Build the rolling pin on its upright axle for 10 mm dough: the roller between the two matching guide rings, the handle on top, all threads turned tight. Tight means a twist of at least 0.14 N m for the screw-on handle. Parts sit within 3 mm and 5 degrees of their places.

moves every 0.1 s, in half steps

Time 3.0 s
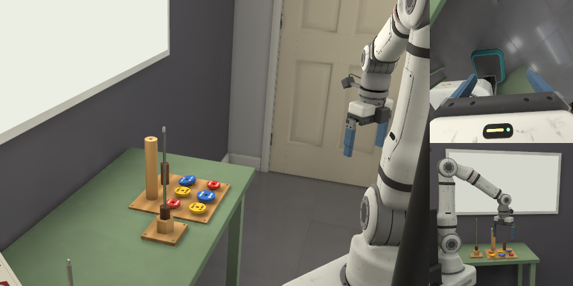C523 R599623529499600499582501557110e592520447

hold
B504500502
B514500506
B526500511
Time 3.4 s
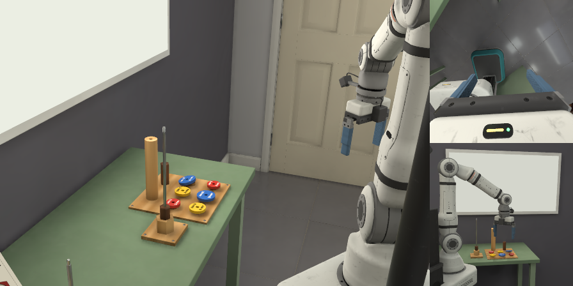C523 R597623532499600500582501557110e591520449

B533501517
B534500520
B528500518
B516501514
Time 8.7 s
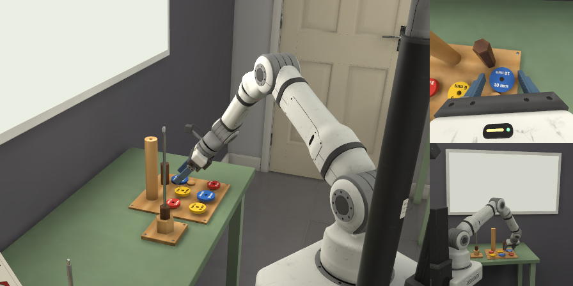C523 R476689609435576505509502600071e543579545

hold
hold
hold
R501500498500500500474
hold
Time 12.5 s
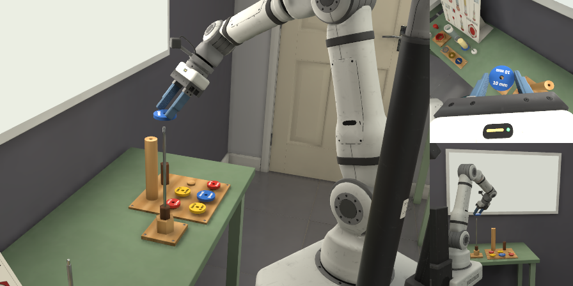C523 R472605535441576473458500591055e563525485

R499504497
R498516495
R495524491
R495526491
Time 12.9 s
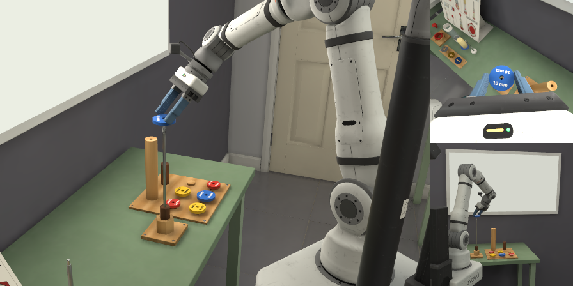C523 R472609534441576473458500591055e563525485

R498522495
R499518497
R500522500
R500532500
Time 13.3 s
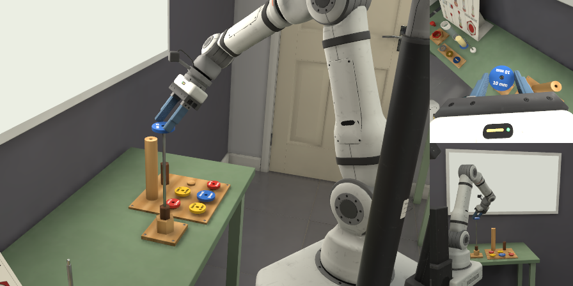C523 R471614533441576473458500591055e561526487

R500550500
R500574500
R500592500
R500604500
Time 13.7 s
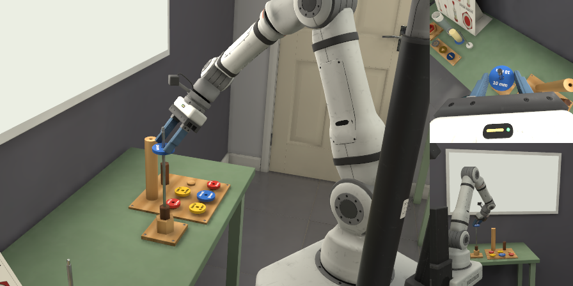C523 R471630533441576473458500591055e556528492

R500606500
R500606500
R502606501
R500604500
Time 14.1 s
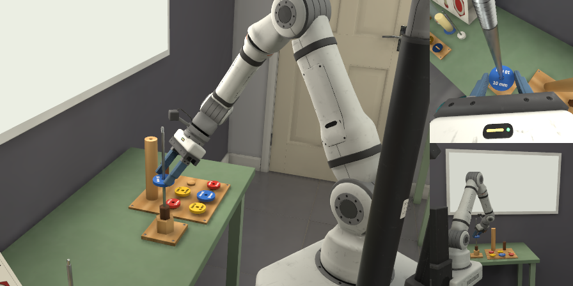C523 R471653534441576473458500591055e547536503

R500592500
R500574500
R502552501
R502532501
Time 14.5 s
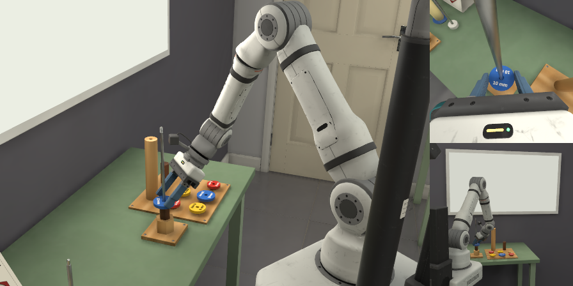C523 R471668534441576473458500591055e540544511

R500516500
R501506498
hold
hold
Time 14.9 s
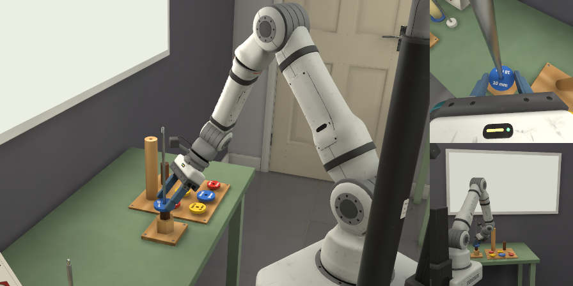C523 R472669534441576473459500591055e539545512

hold
R498500499500498500516
hold
hold
hold
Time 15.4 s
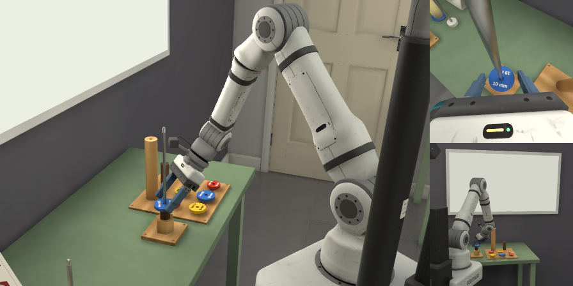C523 R471670533441576473458500591071e539545512

R505494503
R514488507
R529472514501500498500
R546452525
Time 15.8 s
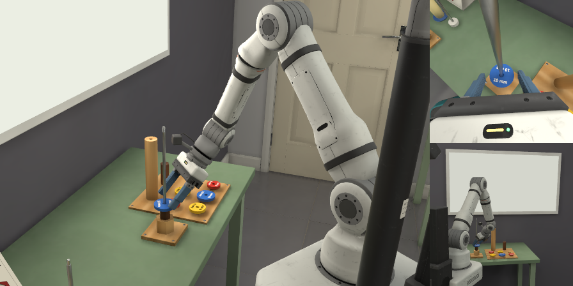C523 R474667535442577473458500591071e542543512

R546432538504502493500
R528420547508500484500
R500414555511500477500
R476418564513500469500
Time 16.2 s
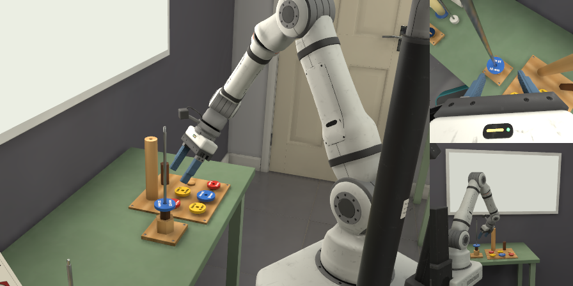C523 R480650545450583477458500591071e550536505

R461426570515500465500
R455438574517500466500
R453454577517502466500
R452468581518502464500
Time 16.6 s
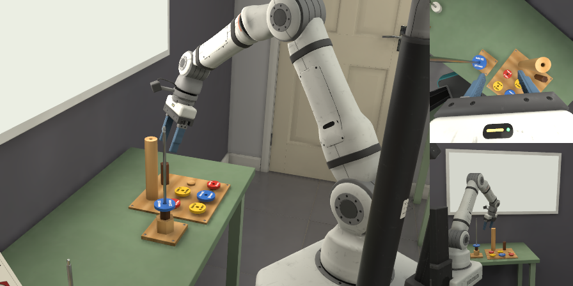C523 R471637560473595487458500591071e544539506

R450484585517502466500
R451500583516500468500
R460508567512500475500
R472510544508500484500
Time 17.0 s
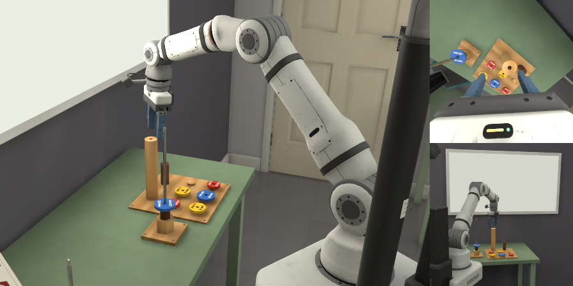C523 R462636575494600497458500591071e529554515

R486506524506500492500
hold
R497500501
hold
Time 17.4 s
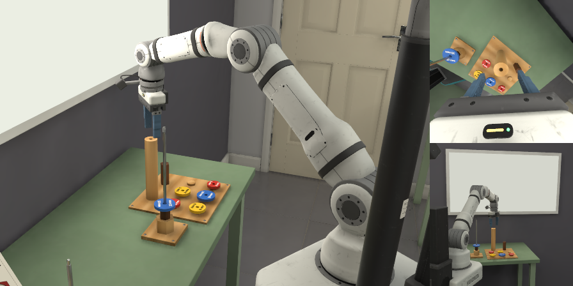C523 R459637580500600500458500591071e526558517

hold
R496512498500500500482
R495528497
R495548497
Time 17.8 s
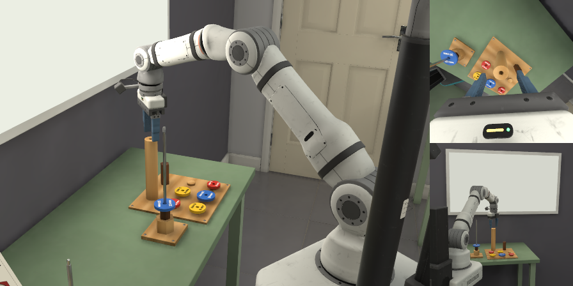C523 R458641579500600500458500591062e525559517

R496560498
R499554497
R500538500
R500518500
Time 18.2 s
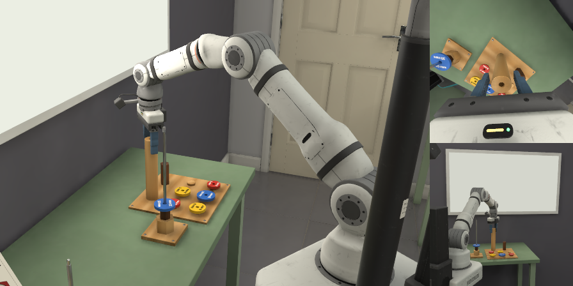C523 R458651579500600500458500591053e523562519

hold
hold
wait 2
R502498501500500500472
hold
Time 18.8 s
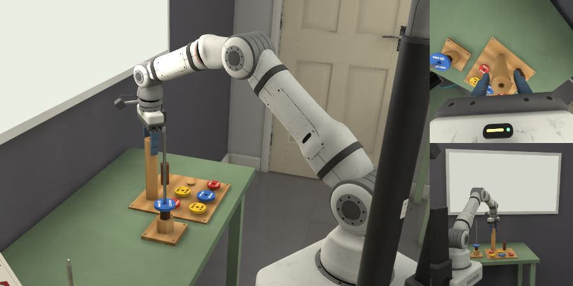C523 R458651579500600500458500591053e523562519

hold
hold
hold
R500500500
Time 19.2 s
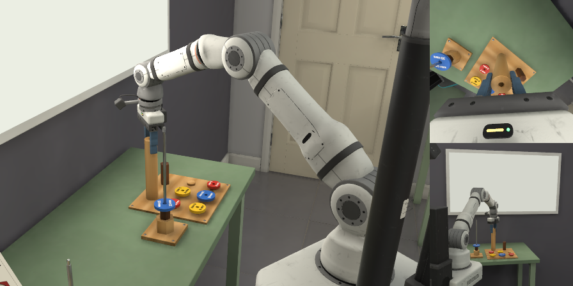C523 R458651579500600500458500591037e523562519

R500498500
R500488500
R500472500
R500448500
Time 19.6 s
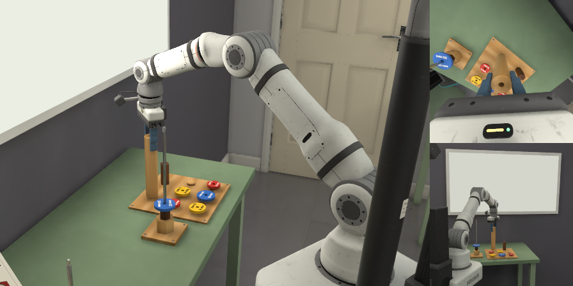C523 R458648579500600500458500591037e524561518

R500428496
R503412484
R509408469
R514408458
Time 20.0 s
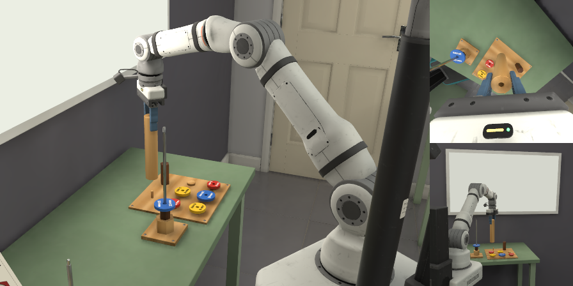C523 R459629575500600501458499591037e527554514

R516408450
R515406447
R513406446
R515408447
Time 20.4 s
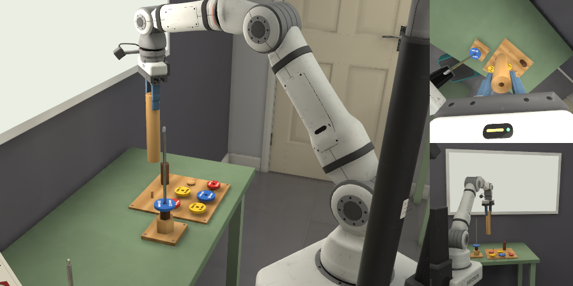C523 R462610564500600501458499591037e533544505

R515408447
R515406447
R515406447
R515408447
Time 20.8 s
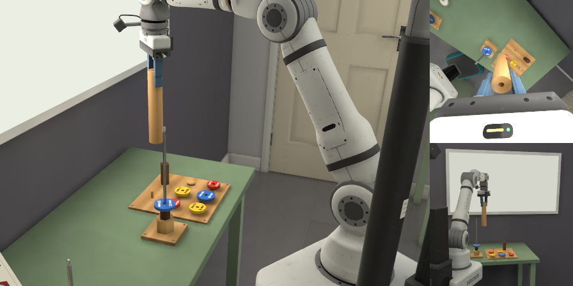C523 R466590552500600501458500591037e539536496

R514410449
R514416453
R512426457
R509446469
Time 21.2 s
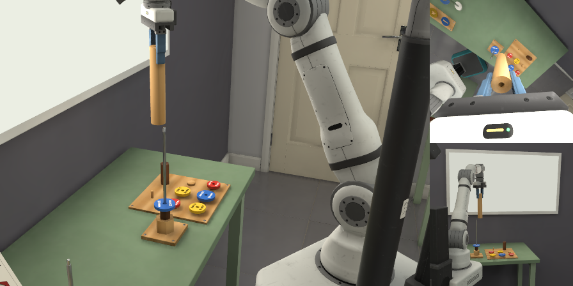C523 R468573543500600501458499591037e543532490

R504466482
R502486492
hold
hold
hold
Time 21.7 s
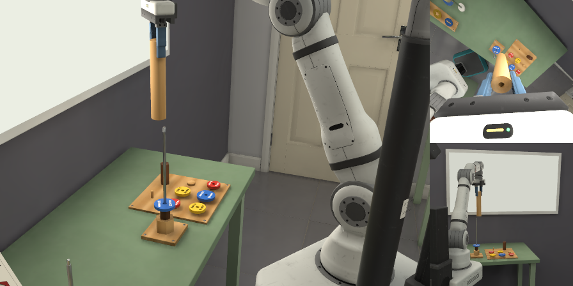C523 R469570541500600500458500591037e544532489

R505500494
R510500485
R516500472
R518502467
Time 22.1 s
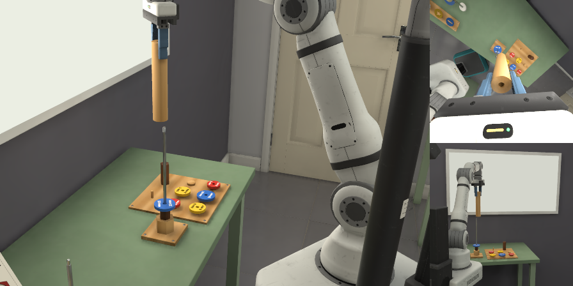C523 R471570538500600500458500591037e547530487

R516508472
R511510481
R506512492
R501516498
